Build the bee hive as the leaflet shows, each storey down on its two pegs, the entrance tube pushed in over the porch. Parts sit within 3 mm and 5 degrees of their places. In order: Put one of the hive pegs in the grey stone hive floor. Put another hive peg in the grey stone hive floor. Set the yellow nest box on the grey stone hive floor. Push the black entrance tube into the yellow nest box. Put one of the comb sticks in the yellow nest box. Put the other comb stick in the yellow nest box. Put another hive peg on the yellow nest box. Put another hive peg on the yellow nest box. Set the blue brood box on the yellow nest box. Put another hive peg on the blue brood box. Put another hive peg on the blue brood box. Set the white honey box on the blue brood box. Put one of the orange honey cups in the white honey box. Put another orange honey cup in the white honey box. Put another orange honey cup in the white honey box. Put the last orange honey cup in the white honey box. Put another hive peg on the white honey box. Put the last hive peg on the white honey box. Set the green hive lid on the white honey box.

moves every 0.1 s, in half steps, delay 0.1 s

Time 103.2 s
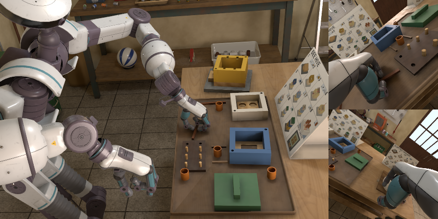C535 R466692433500600499600500492021t521529653i523586655m509555593e333627393 L510760583500600501403500526001t524458633i527426636m509446593e448677697

Li500505500
Lt500501500i500501500
L500502500t500499499i500502499m500500498
Lt501497497i501503497m500501496
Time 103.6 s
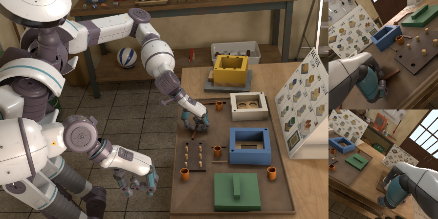C535 R466692433500600499600500492021t521529653i523586655m509555593e333627393 L510760583500600501403500526000t524457634i527429636m509446593e448677697

Lt501496497i501504497
Lt501495498i501505498m500500496
Lm500500496
Lm500500496
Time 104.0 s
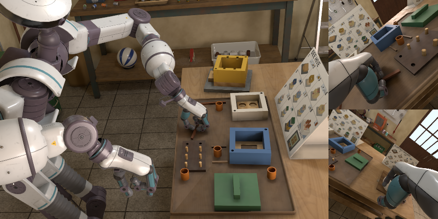C535 R466692433500600499600500492021t521529653i523586655m509555593e333627393 L510761583500600501403500526000t524456632i527430635m509446589e448677697

Lm500500496
Lm500500496
L500498500
L500482500m500500496
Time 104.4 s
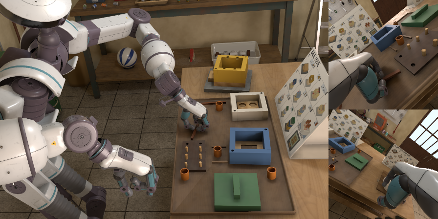C535 R466692433500600499600500492021t521529653i523586655m509555593e333627393 L510761583500600501404500526000t524456632i527431635m509446583e448677697

L501466502
L506456515
L515452534501500502500m500499498e484462522
L527450557e469456532
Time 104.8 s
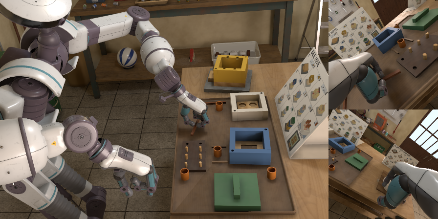C535 R466692433500600500600500492021t521529653i523586655m509555593e333627393 L510753585500600501403500526000t524456632i527431635m509446580e446671700

L534454574e457458539
L540458585e450462539
L541460586e450466537
L541460586e452470533
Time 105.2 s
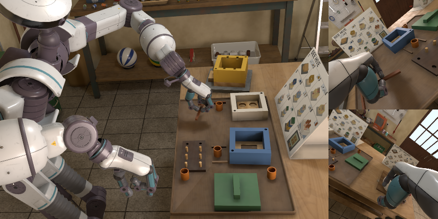C535 R466692433500600500600500492021t521529653i523586655m509555593e333627393 L518743602499600501403499526000t524456632i527431635m509445579e435663708

L539462588e454474529
L542460588e456474528
L542464588e463480520
L541468589500498500500e466484518
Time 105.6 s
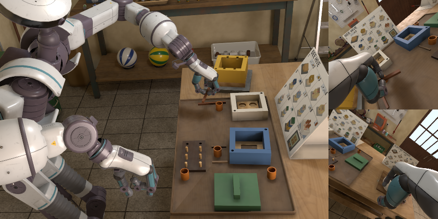C535 R466692433500600500600500492021t521529653i523586655m509555593e333627393 L527735621499600501404499526000t524456632i527431635m509445579e426658714

L543464590e469484515
L541470589e475488513
L543468590502500499500e480486510
L542474588e483490507
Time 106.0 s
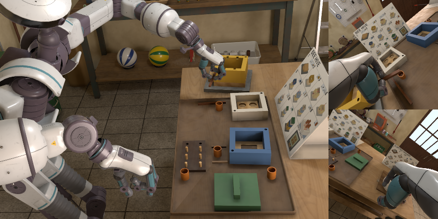C535 R466692433500600500600500492021t521529653i523586655m509555593e333628393 L537727640499600501403499526000t524456632i527431635m509445579e420655717

L543472590e485492506
L542480591e492496503
L543484592e498496501
L543490592
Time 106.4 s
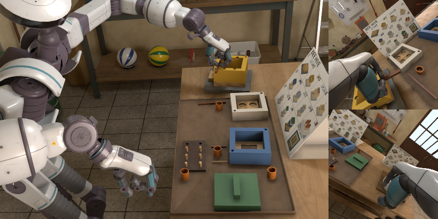C535 R466692433500600499600500492021t521529653i523586655m509555593e333627393 L546722660500600501403499526000t524456632i527431635m509445579e419653717

L541502589
L533518572
L524534549
L512538526
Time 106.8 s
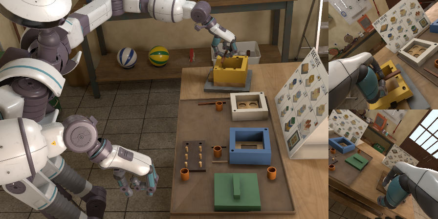C535 R466692433500600499600500492021t521529653i523586655m509555593e333627393 L554724678499600501403499526000t524456632i527431635m509445579e421656716

L503532508
L500516500
L499506498
L500500500
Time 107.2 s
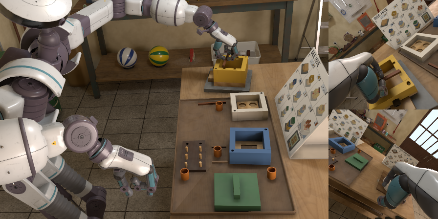C535 R466692433500600499600500492021t521529653i523586655m509555593e333627393 L555729680500600501403500525000t524456632i527431635m509445579e421657716

hold
hold
hold
L500500500499500498500
L499502498499498498500
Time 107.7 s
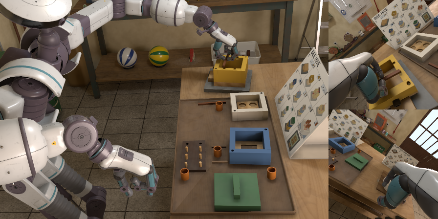C535 R466692433500600499600500492021t521529653i523586655m509555593e333627393 L555729680500600501403500525000t524456632i527431635m509445579e421657716

L498502501499498498500
L498502501499498496500
L500502500499496496500
L500504500e498494501
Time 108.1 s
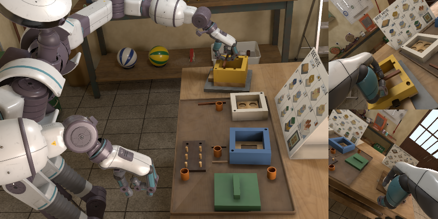C535 R466692433500600499600500492021t521529653i523586655m509555593e333627393 L555730680503600500403503523000t524456632i527431635m509445579e420658717

L500502500499498498500
L500502500499498498500
L500504500499498498500
L498504501499498496500
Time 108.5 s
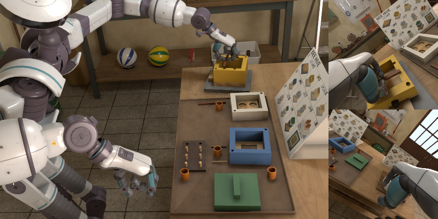C535 R466692433500600499600500492021t521529653i523586655m509555593e333627393 L555731680504600499402504522000t524456632i527431635m509445579e420657717

L498502501499498496500
L500502500499498498500
L500504500499498498500
L500506500
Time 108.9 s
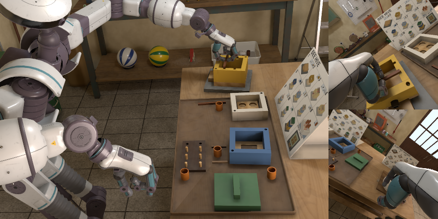C535 R466692433500600499600500492021t521529653i523586655m509555593e333627393 L555731680506600499402506520000t524456632i527431635m509445579e418657717

L500506500
L500504500
L500504500
L500504500
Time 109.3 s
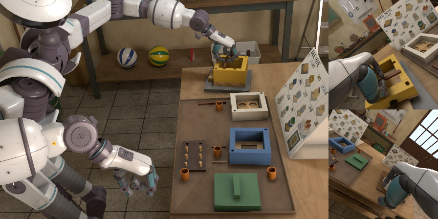C535 R466692433500600499600500492021t521529653i523586655m509555593e333627393 L555732680506600499402506520000t524456632i527431635m509445579e418658717

L500502500501500502500
hold
L502500499501500504500
L502502499
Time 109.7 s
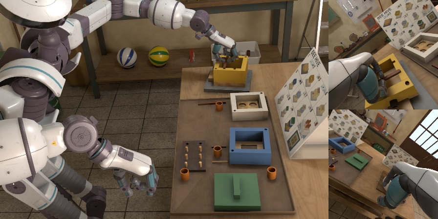C535 R466692433500600499600500492021t521529653i523586655m509555593e333627393 L555733680504600499402504520000t524456632i527431635m509445579e419658717

L502502499501500504500
hold
L500500500502500503500
L500502500502500503500t501496499i501505497m500499500
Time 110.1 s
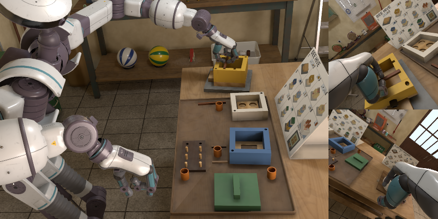C535 R466692433500600499600500492021t521529653i523586655m509555593e333627393 L555733680502600500402502520000t524456632i527431635m509445579e421658717

hold
hold
hold
Lt501497499i501504498
Lt500499500i500501500
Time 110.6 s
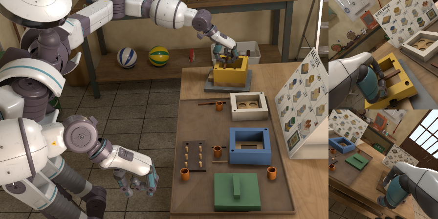C535 R466692433500600499600500492021t521529653i523586655m509555593e333627393 L555733680501600501402501520000t524456633i527431635m509444579e421658716

Lt500501500i500499500
hold
Lt500501500
Lt500501500i500499500
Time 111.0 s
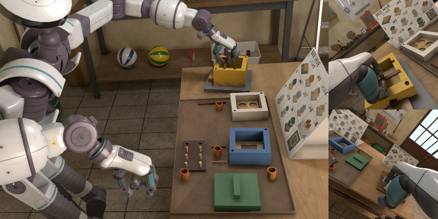C535 R466692433500600499600500492021t521529653i523586655m509555593e333627393 L555733680501600501402501520001t524458633i527429635m509444579e421658716

Lt500503500i499497500
Lt500505500i499495500
Lt500505500i499497500
Lt500504500
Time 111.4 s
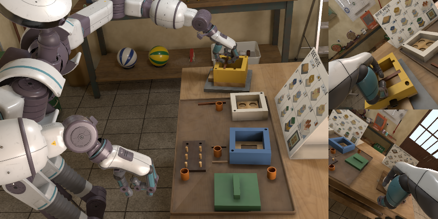C535 R466692433500600499600500492021t521529653i523586655m509555593e333627393 L555733680501600501402501520005t524461633i527426635m509444579e421657716

L500498500t500503500
L500490500
L500478500m500500501
L500466500t500498501i500498500m500501506
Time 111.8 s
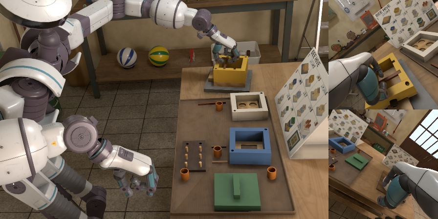C535 R466692433500600499600500492021t521529653i523586655m509555593e333627393 L555732680501600501402501520008t524464633i527425636m509444579e421657716

L500460500t500497501m500502509
L499466498m500502509
L500478500t500498500m500500507
L500490500m500499505
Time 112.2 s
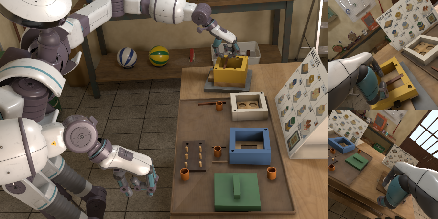C535 R466692433500600499600500492021t521529653i523586655m509555593e333627393 L555724679501600501402501520006t524461634i527423636m509446588e420655717

hold
Lm500500502
hold
Li500499500
Lt515492502i499489505m499499507
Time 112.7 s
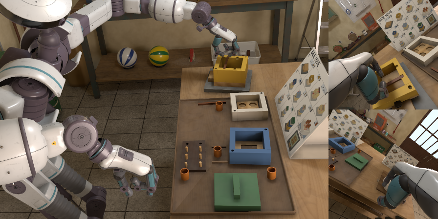C535 R466692433500600499600500492021t521529653i523586655m509555593e333627393 L555724680501600501402501520006t524461634i527423636m509446593e420655717

Lt543474499i499461512m498487538
Lt557453486i504423500m496434562
Lt545438468i512415479m498381536
Lt512435458i510442474m500380494
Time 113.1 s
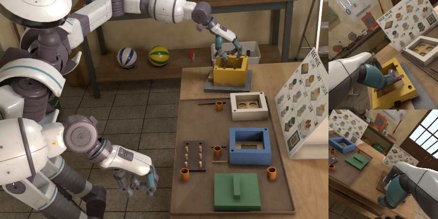C535 R466692433500600499600500492021t521529653i523586655m509555593e333627393 L555724680501600501402501520031t583419624i530349640m505385657e420655717

Lt490453466i508475482m501426470
Li503496496m501486490
Lt491495499i502505505m500509508
Lt496509512i503512511m500564527
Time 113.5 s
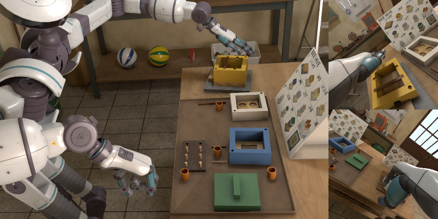C535 R466692433500600499600500492021t521529653i523586655m509555593e333627393 L555724680501600501402501520028t574373591i537327624m506321636e420655717

Lt491519520i503526520m501616496
Lt479526521i502531521m501616447
Lt474523517m501570429
Lt480511505i500513507
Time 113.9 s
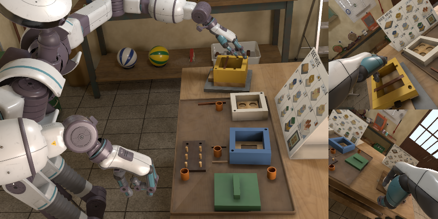C535 R466692433500600499600500492021t521529653i523586655m509555593e333627393 L555724680501600501402501520000t554398616i540358647m507449601e420655717

Lt490505501i500506503
Lt498503501m500500492
L500498497t500503501m500499494
L492490486499498498500
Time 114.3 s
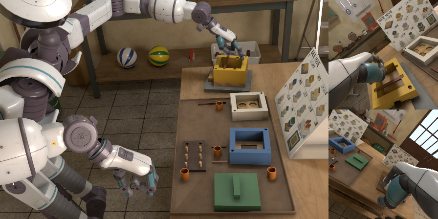C535 R466692433500600499600500492021t521529653i523586655m509555593e333627393 L555724679501600501402501520000t544404618i540364650m507451582e420655717

L483484470e486488505
L471486447499498496500e479488508
L460494425500496493500e477496509
L453516415498494491500e477508509
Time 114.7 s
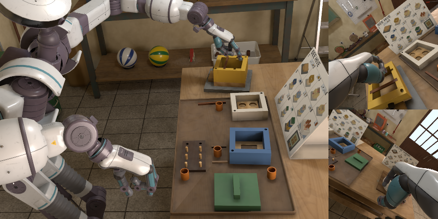C535 R466692433500600499600500492021t521529653i523586655m509555593e333627393 L549721668504600500402504518000t544404617i540364650m507450580e416654718

L453532415496494488500e479514508
L454548417496494488500
L455558422498492487500
L457562425498492487500
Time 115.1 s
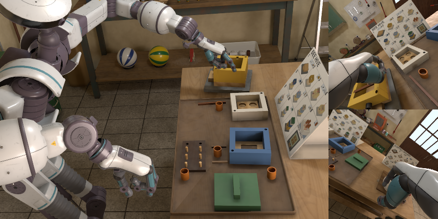C535 R466692433500600499600500492021t521529653i523586655m509555593e333627393 L539730650514599499402514512000t544404618i540364650m507450580e413658720

L460568428497494490500
L468570439497496492500
L475568456498496494500e514530492
L487556475
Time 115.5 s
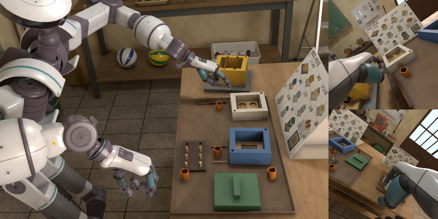C535 R466692433500600499600500492021t521529653i523586655m509555593e333627393 L532745637520598498402520508000t544404618i540364650m507450580e415666718

L496538491
L500522500
hold
L498504501500500500500
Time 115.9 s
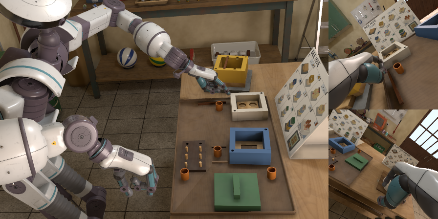C535 R466692433500600499600500492021t521529653i523586655m509555593e333627393 L532750636521598498403521507000t544404618i540363650m507450580e416668718

Li500501500
hold
Li500502500
hold
Li500503501
L500504500
L500518500
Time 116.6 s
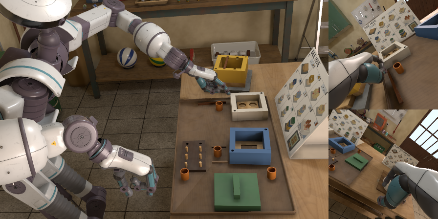C535 R466692433500600499600500492021t521529653i523586655m509555593e333627393 L532751636522598498403522507000t544404618i540362649m507450580e416668718

L498534501502502503500i499504502
L498546504
L502554503
L506554501i500509504
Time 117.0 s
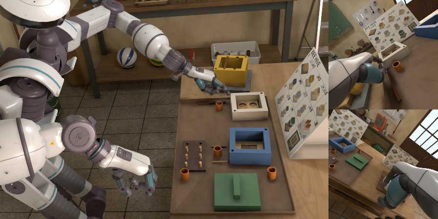C535 R465691433500600500600500492021t521529653i523586655m509555593e333627393 L531753636526597497404526508000t544404618i540355646m507450580e414671718

L507552502i500516507
L507546502i500521509
L504538502i500525511
L491534502505498521500i499529512
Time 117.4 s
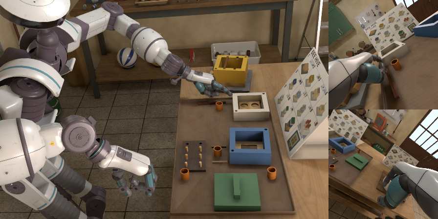C535 R465692433500600500600500492021t521529653i523586655m509555593e333627393 L531756636529596496405529508000t544404618i541346641m507450580e413673718

L480534500i499532512e516488495
L470532500i499535514e510488497
L464530499i499539515e506488501
L462532498i499540514
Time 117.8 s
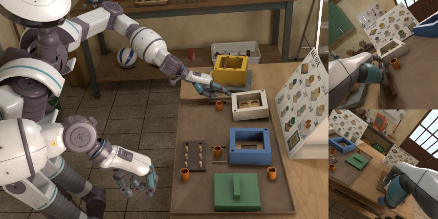C535 R465692433500600500600500492021t521529653i523586655m509555593e333627393 L527757636528596496404529507000t544404618i540347642m507450580e410672719

L468530496i499538512
L479508495i499506501
L473512497i499504501
L479512498i499503501
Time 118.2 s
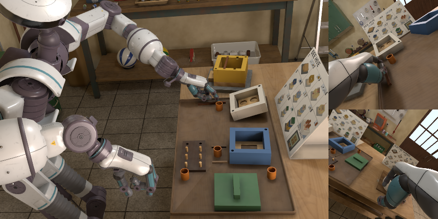C535 R466692433500600499600500492021t521529653i523586655m509555593e333627393 L521759635524597497403524507000t544404618i540371652m507450580e409671720

L490510500i500503501
Li500502501
Li500502501
L500506500i500502501
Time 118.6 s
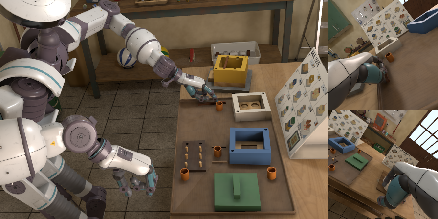C535 R465692433500600499600500492021t521529653i523586655m509555593e333627393 L518759635522597498403522508000t544404618i540367650m507450580e408671720

L503492500i500502501
L506472501
L506448498i499500500
L503434498i500497499
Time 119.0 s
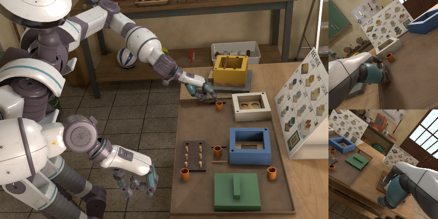C535 R466692433500600499600500492021t521529653i523586655m509555593e333627393 L519755636521598498403521508000t544404618i540368651m507450580e408669720

L502444499i500496498
L501462502
L500482500
hold
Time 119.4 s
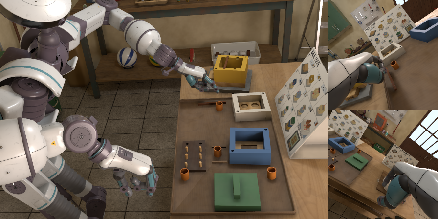C535 R466692433500600500600500492021t521529653i523586655m509555593e333627393 L519744635520598498402520508000t544404618i540364649m507450580e406666721

hold
hold
L514502502e512494496
L530504503
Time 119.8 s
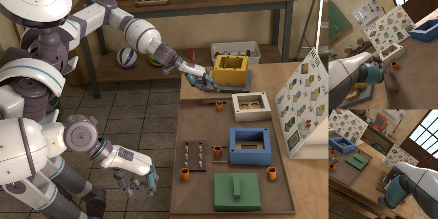C535 R466692433500600499600500492021t521529653i523586655m509555593e333627393 L520744635520598498402520508000t544404618i540364649m507450580e407665721

L542510504
L549516506
L541520505499500498500
L525528504
